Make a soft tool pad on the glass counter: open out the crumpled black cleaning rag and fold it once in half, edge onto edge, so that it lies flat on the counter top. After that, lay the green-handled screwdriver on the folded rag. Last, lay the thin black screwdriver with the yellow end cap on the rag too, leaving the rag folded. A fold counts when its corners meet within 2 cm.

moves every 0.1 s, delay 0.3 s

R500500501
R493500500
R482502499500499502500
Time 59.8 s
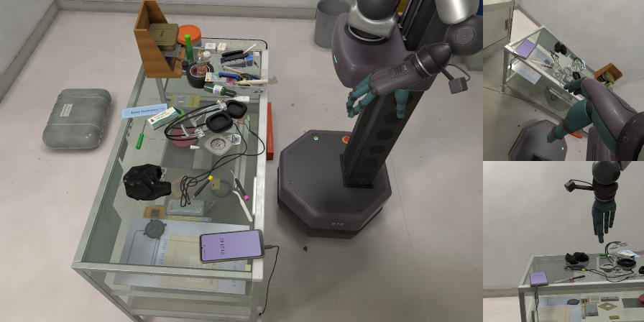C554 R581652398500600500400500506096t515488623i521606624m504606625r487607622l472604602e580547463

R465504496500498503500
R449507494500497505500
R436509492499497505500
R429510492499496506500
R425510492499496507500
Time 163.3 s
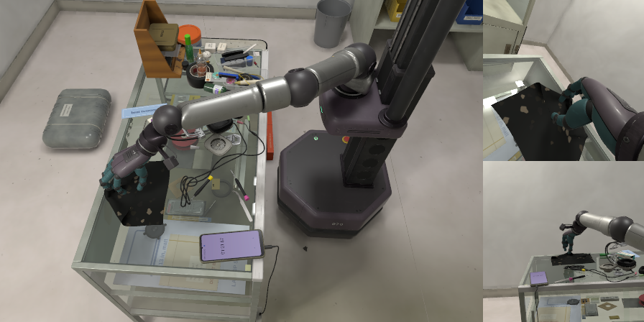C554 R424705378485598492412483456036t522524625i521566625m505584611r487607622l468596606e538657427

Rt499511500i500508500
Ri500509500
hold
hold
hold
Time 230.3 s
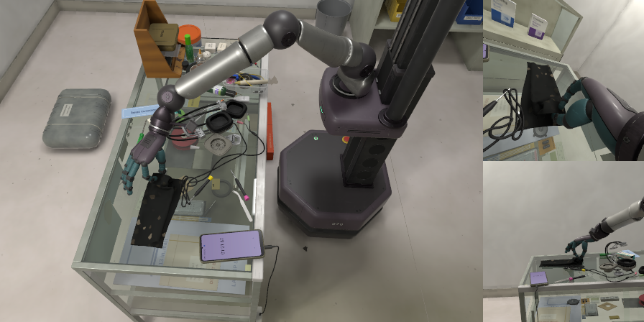C554 R437711388499595469440474424045t522525625i520548616m504623622r486621616l465611598e527637460

Ri501511504
Ri501510503
Ri500508502
Ri500505502
Ri500503502
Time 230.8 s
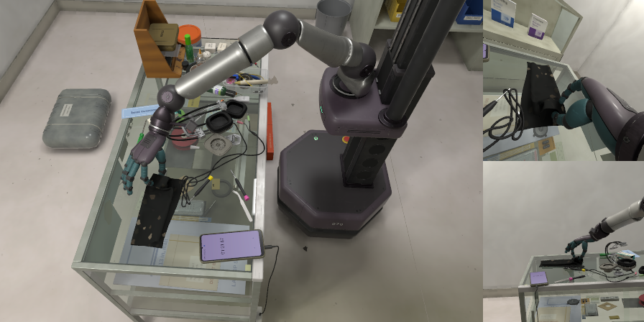C554 R437711388499595469440474424053t522526625i521565623m504623622r486621616l465611598e527637460

Ri500502501
hold
hold
R503498506500499501500
R506498510501498502500
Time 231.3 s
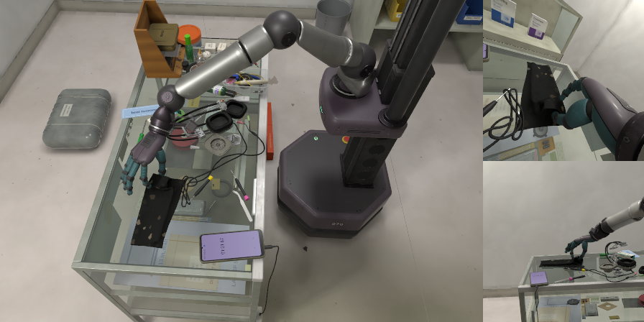C554 R437711388499595469440474424056t522526625i521571625m504623622r486621616l465611598e527637460

R509497514501497503500
R510496515501496503500e505489509
R510493516501496503500e506488510
R510488516500495504500e507487510
R509481514501494504500e508486510
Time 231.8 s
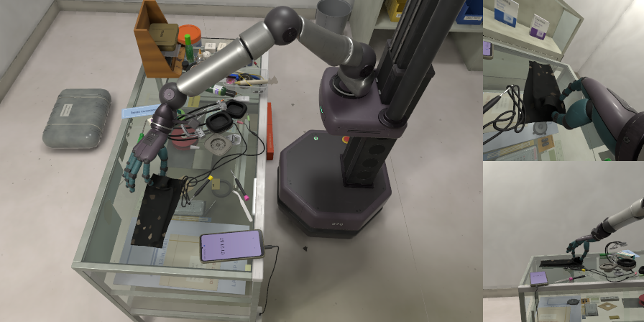C554 R439710392497595470443474422056t522526625i521571625m504623622r486621616l465611598e528634463

R508476511501494505500e508486508
R506473507501494504500
R504475505501495504500
R503482503501496503500
hold
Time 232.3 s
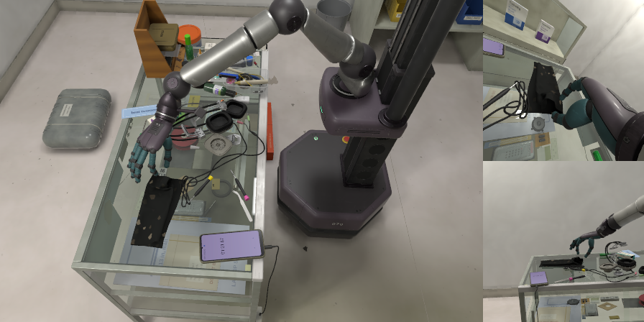C554 R442704396494595471450472418056t522526625i521571625m504623622r486621616l465611598e531629466

hold
R501498501
hold
hold
Rt499509500i500511501
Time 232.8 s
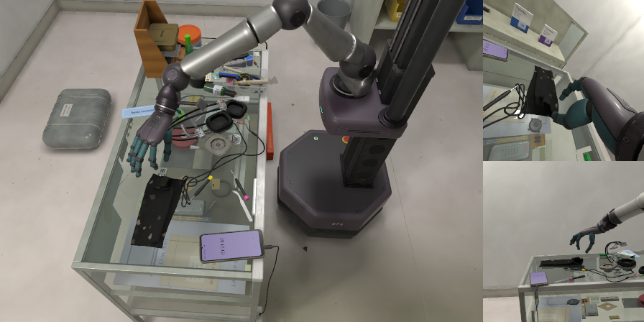C554 R442699397492596471454471416056t522526625i521571625m504623622r486621616l465611598e533627467

Ri500513501
Ri500513501
Ri500513500
Ri500510499
hold
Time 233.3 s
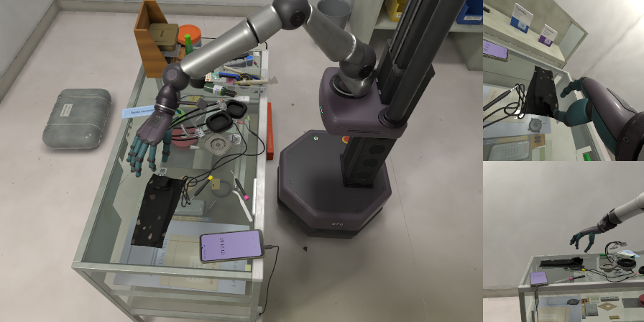C554 R442699397492596471454471416054t521534625i521583626m504623622r486621616l465611598e533627467

hold
hold
hold
R502506500498493502500
R503513499497487504500
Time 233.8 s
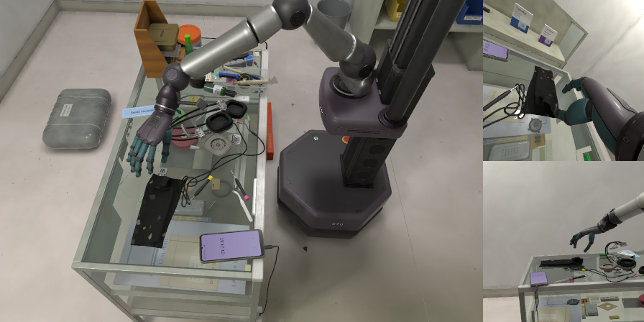C554 R442699397492596471454471416058t521535625i521593625m504623622r486621616l465611598e533627467

R503520499495481506500
R502521498495479508500
R502519496495482507500
R503516492497487505500
R503511489
